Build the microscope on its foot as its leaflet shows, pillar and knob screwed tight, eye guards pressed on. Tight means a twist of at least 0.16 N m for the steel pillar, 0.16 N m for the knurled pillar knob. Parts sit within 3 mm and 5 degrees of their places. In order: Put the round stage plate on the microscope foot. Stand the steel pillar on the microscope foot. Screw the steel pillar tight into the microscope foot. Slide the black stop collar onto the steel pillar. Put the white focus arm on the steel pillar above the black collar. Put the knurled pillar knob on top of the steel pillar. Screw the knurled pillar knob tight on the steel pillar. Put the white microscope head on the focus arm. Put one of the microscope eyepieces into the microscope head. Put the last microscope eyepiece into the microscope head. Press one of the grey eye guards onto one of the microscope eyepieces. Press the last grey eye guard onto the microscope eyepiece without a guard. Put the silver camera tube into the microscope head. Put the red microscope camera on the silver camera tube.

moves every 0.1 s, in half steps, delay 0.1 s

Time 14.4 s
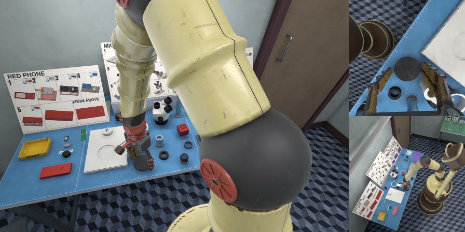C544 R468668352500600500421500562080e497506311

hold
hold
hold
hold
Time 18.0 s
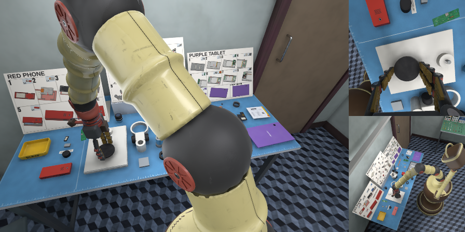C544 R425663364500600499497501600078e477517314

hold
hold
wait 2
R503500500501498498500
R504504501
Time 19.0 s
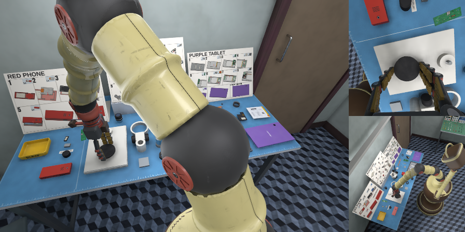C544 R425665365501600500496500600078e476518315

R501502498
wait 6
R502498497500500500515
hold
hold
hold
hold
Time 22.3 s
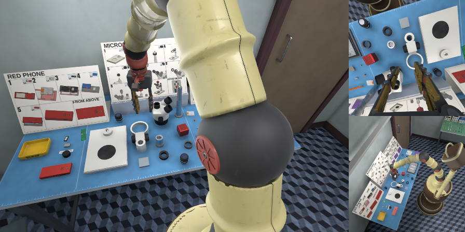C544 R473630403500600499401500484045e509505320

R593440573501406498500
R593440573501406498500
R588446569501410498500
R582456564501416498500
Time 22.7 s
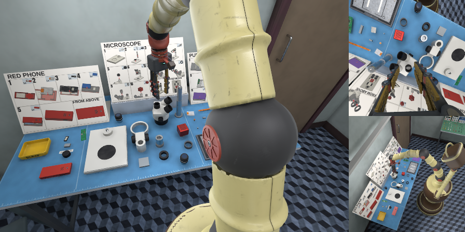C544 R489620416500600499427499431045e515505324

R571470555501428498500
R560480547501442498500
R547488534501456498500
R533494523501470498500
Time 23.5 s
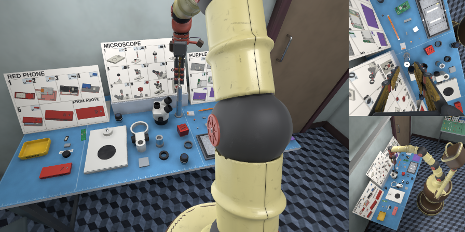C544 R509613432500600499486499401045e522510332

hold
hold
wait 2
R505508496
R507522498502498501500
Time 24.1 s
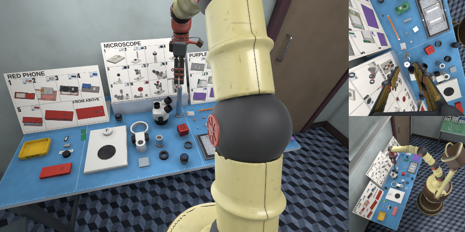C544 R509613432501600499486499401045e522510332

R507546498
R506562499500500503500
R502576497
R502574497500500500500
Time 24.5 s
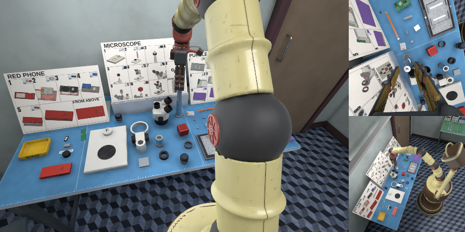C544 R510624432499600499486499401045e522512335

R502574497
R502570497
R501558498
R501544498
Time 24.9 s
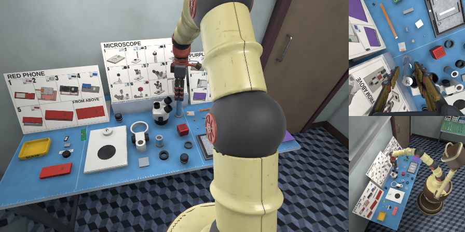C544 R510640432500600499486499401046e522518340

R502528497
R502518497
R502512497
R501512498
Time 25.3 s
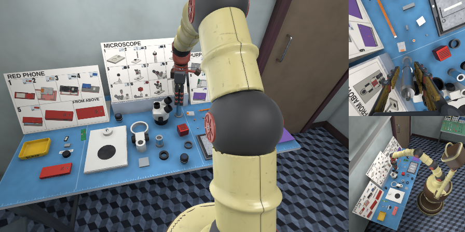C544 R510646432500600499486499401046e521521342

R501506498
hold
hold
R502496497500500500474
hold
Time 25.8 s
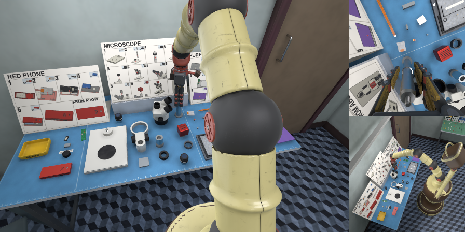C544 R509648432500600499486499401045e521521343

hold
hold
hold
hold
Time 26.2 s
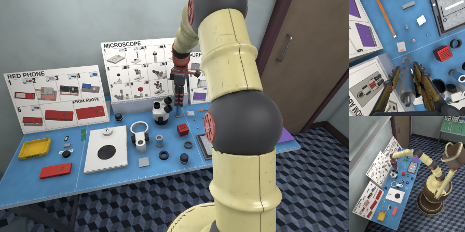C544 R509648432500600499486499401036e521521343

hold
hold
hold
hold
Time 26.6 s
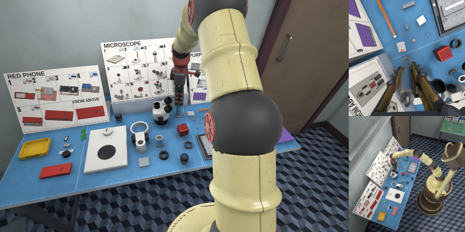C544 R509648432500600499486499401029e521521343

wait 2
R501486498
R501474498
R503450500
R504432498502494501500
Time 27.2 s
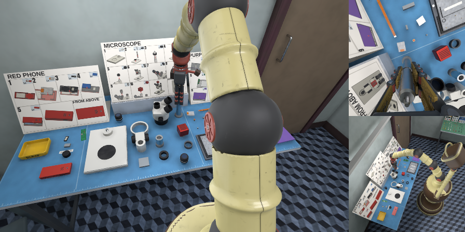C544 R509644432500600499486499401028e521520341

R502406497500480500500
R501392498500466500500
R497380500500458500500
R492384494500452500500
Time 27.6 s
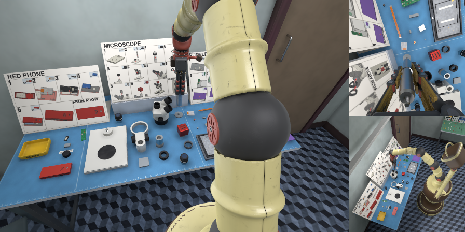C544 R509627432500600499503499400028e522514336

R468392485500446500500
R441410472500442500500
R415438462500444500500
R400468455500448500500
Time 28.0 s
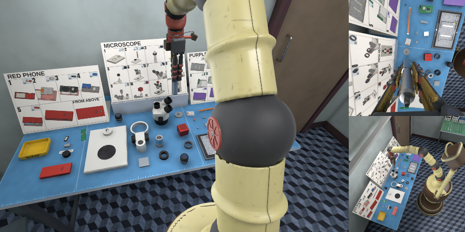C544 R501607428500600500541500409028e520508329

R394488453499452502500
R394494453499454502500
R397494453499454502500
R396494452500454503500
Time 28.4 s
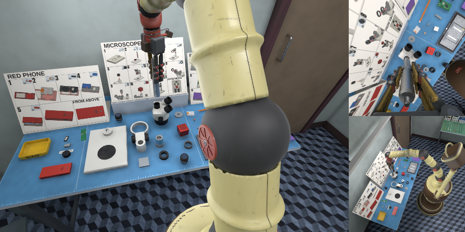C544 R478605419501600499570499428028e512505324

R396494452500454503500
R396498452499454502500
R396508454500454500500
R398522456500454503500
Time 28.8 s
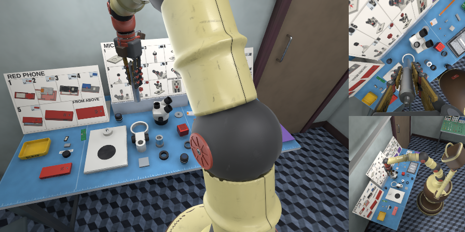C544 R453606409501600499591499459028e501506319

R405538456500452503500
R411550458499452502500
R418562462499454502500
R424568464500456503500
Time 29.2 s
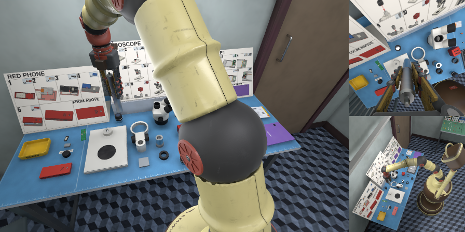C544 R436615402501600499599499488028e493509319

R433562468500462503500
R445550473502468501500
R462536481502476501500
R475526486500484503500
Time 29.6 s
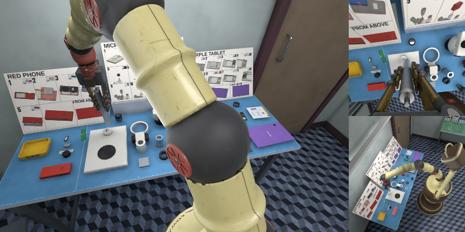C544 R421630395501600500599499516028e483516321

R488518493499490502500
R495516496
R500514497
R501510498502500501500
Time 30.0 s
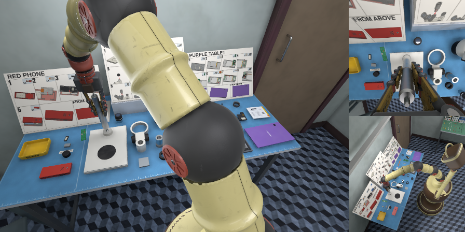C544 R419634395501600499598500521028e481518322

hold
R504496498
hold
hold
hold
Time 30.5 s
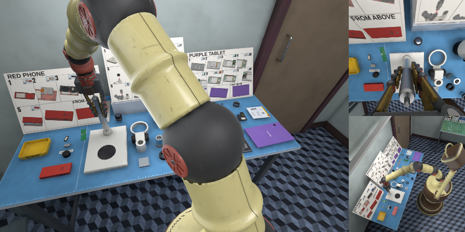C544 R419636395500600500598500521028e481519322

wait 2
R501500498
R501506498
R501510498
R501508498
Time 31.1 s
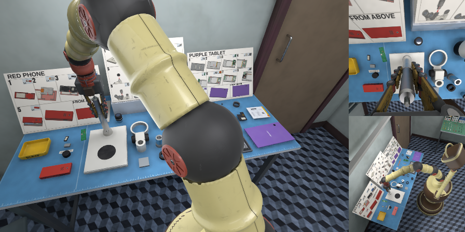C544 R419637395500600500598500521028e480519322

R502506497
R502506497
hold
hold
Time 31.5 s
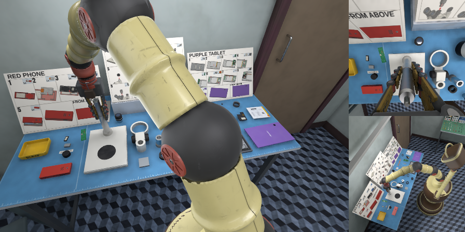C544 R419640395500600500598500521028e480520323

hold
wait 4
R502496497500528500500
R501496498500560500500
R501496498500590500500
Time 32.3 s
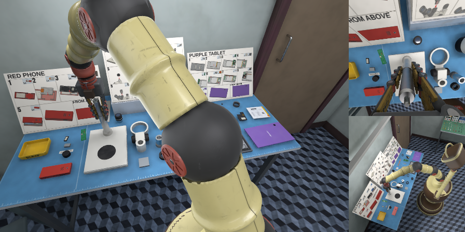C544 R419640395500600500600500508028e480520323

R501496498500608500500
R500496497500618500500
R500496497500620500500
R498496499500620500500
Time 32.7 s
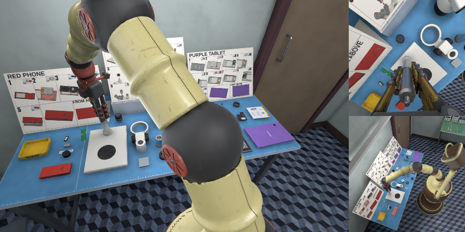C544 R419640395501600500577500436028e479521323

R498496499500620500500
R498496499500620500500
R500496500500620500500
R500496500500620500500
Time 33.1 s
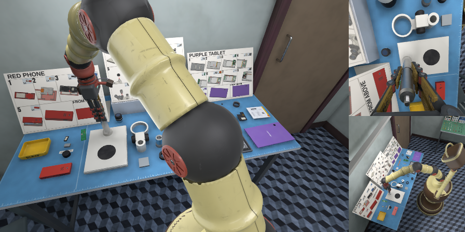C544 R419640395501600500502500400028e479521323

R500496500500618500500
R499496502502618501500
R499496502502620501500
R499496502503620500500
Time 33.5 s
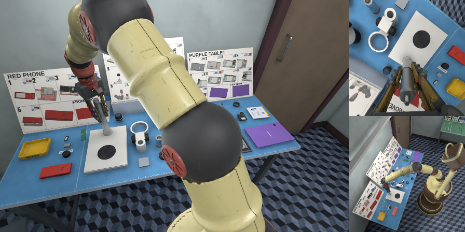C544 R419640395502600498426500433028e479522324

R500496503503620500500
R502496501503620500500
R502496501503620500500
R502496501501620498500
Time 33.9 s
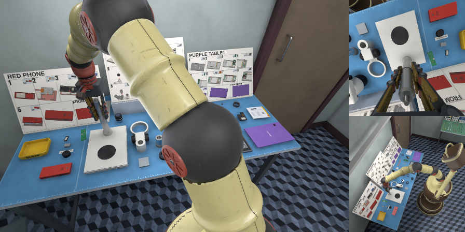C544 R419640395501600498401501513028e479522324

R502496501501620498500
R502496501501620498500
R502496501501620498500
R503496500501620498500
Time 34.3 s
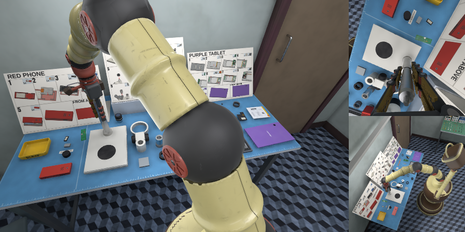C544 R419640395500600498445501583028e479521324

R503496500501616498500
R503496500501600498500
R503496500500578500500
R503496500500544500500
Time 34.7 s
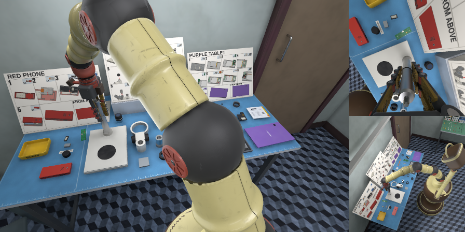C544 R419640395500600499524501597028e480521323

R503496500500516500500
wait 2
R503498500500500500515
R503498500500500500511
hold
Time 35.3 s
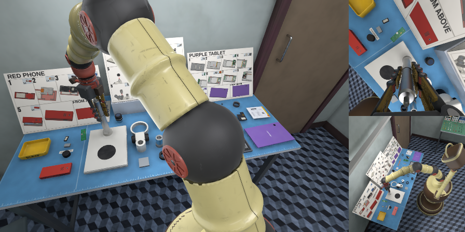C544 R419640395500600499532501595028e479521323

hold
hold
hold
R504496495500494500500
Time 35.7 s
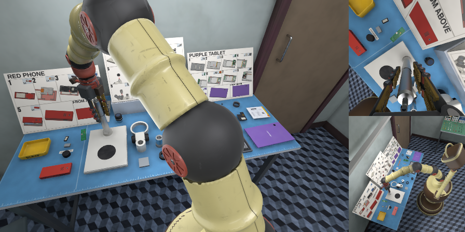C544 R419641395500600499531501595040e479522324

R502496497500472500500
R502496497500444500500
R503496500502416501500
R503496500502396501500
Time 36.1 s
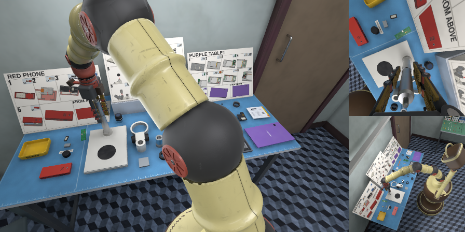C544 R419641395500600499495501600040e479522323

R504496498500386500500
R502496497500384500500
R501496498499384502500
R501496498499386502500
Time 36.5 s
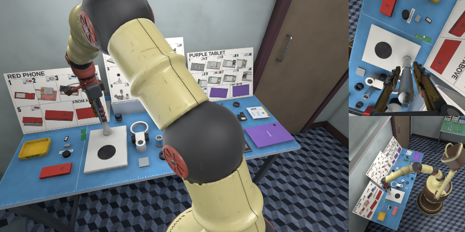C544 R419641395501600499431501572040e479522323

R503496500500386500500
R503496500500386500500
R501494498500384500500
R502496497500384500500
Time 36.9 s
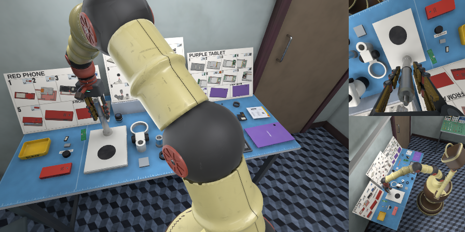C544 R419640395501600499400501498040e479522324

R502496497500384500500
R502496497499386502500
R501496498499386502500
R503496500500386500500
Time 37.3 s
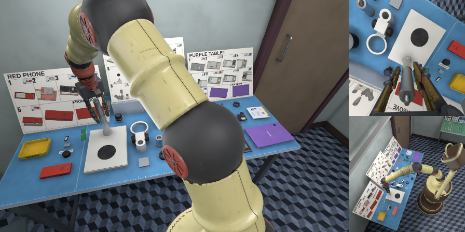C544 R419640395501600499434500425040e479522323

R501496498502384501500
R502496497500384503500
R502496497499386502500
R503496500500386500500
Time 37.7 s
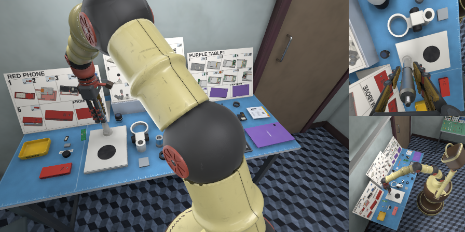C544 R419641395501600499511499401040e479522323

R501496498500384500500
R502496497500384500500
R502496497500386500500
R502496497499386502500
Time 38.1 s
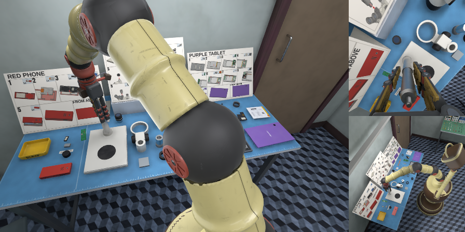C544 R419640395501600499581499441040e479522323

R502496497499384502500
R503496500499388502500
R501496498502404501500
R502496497502426501480
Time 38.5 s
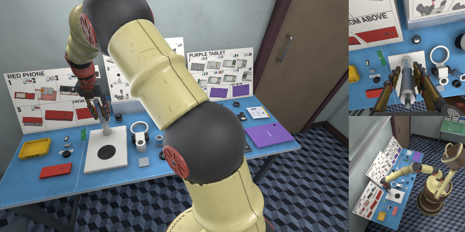C544 R419641395501600499597499525040e479522323

R502496497500456500500
hold
hold
hold
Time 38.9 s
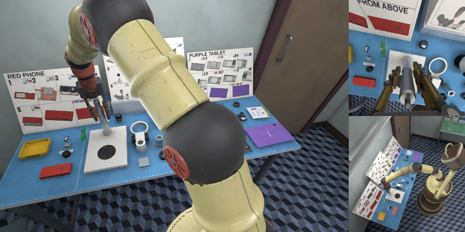C544 R419641395501600499590499543033e479522323

hold
hold
hold
R502494497500504500500
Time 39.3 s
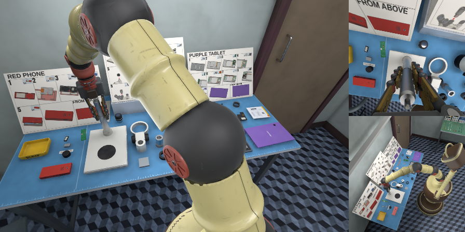C544 R419641395501600499590499543029e479522323

R502494497500530500500
R502496497500560500500
R502496497500590500500
R502496497500608500500
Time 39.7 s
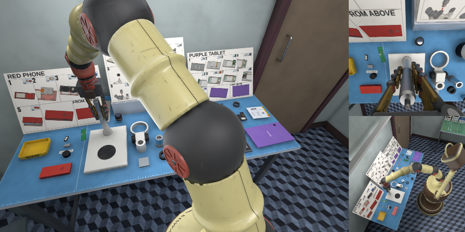C544 R419641395501600499599499515029e479522323

R502496497500618500500
R501496498501622498500
R500496497501622498500
R500496497500622500500
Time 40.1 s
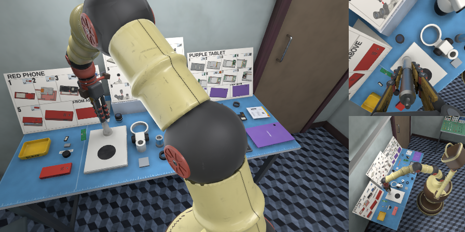C544 R419641395501600499569499428029e479522323

R500496497500622500500
R498496499500622500500
R498496499500620500500
R498496499502620501500
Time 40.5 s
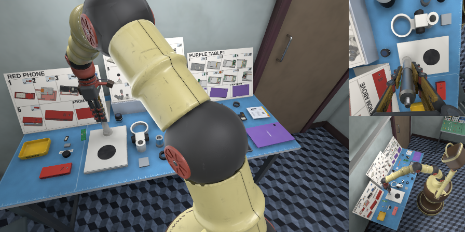C544 R419641395501600499500499400029e479522323

R500496500502622501500
R499496502502622501500
R499494502503622500500
R499494502503622500500
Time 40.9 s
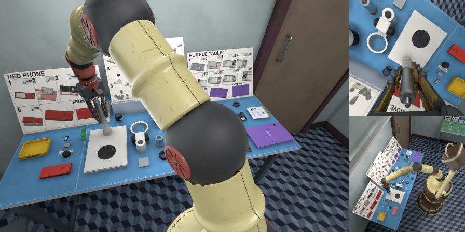C544 R419641394501600498424499435029e479523323

R499494502503622500500
R500494503504620498500
R500494503502620497500
R502494501501622498500
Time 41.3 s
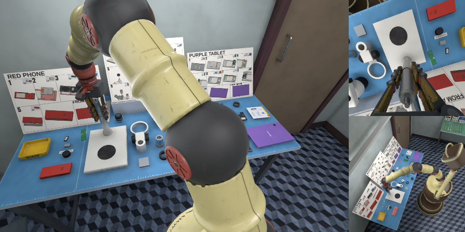C544 R419641394500600499401501517029e480522323

R502494501501622498500
R502494501501618498500
R502494501501602498500
R503494500501580498500
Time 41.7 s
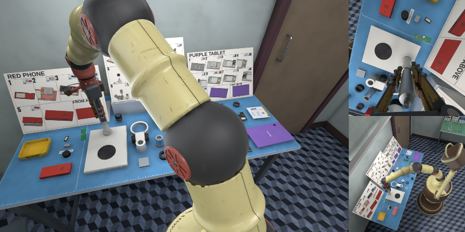C544 R419641394500600499448501585029e480522323

R503494500501546498500
hold
R504494501500502500500
hold
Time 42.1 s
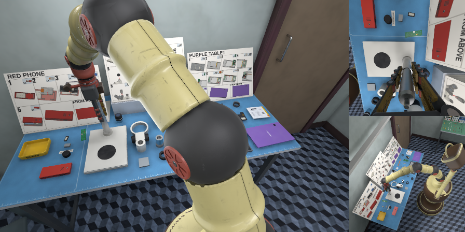C544 R419641394501600499474501597029e479522323

hold
R503494500500500500515
R503494500500500500511
hold
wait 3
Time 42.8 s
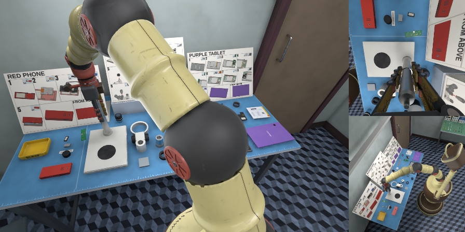C544 R419641395501600499474501597030e480522323

hold
hold
R502496497500494500500
R504496498500470500500
